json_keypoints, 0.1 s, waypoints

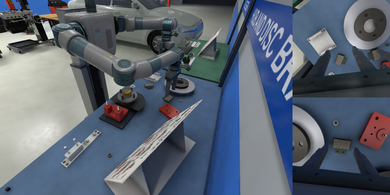R 636 25 71, 0 0 -100, -14 -99 0, 81. L 500 201 180, 0 0 -100, 92 -38 0, 71. Base. Camera 838 -722 607, -36 70 -62, 88 48 2
{"right": {"points": [636.0, 25.0, 191.1, 643.3, 75.1, 71.1, 628.7, -25.2, 71.2]}, "left": {"points": [500.4, 201.3, 300.2, 542.5, 184.1, 180.2, 458.4, 218.8, 180.2]}, "base": [0.0, 0.0, 0.000]}

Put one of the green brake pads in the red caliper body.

{"right": {"points": [635.0, 23.0, 189.3, 641.7, 72.6, 69.0, 628.6, -27.9, 69.6]}, "left": {"points": [501.0, 200.2, 300.1, 543.1, 183.2, 180.1, 459.0, 217.9, 180.1]}}
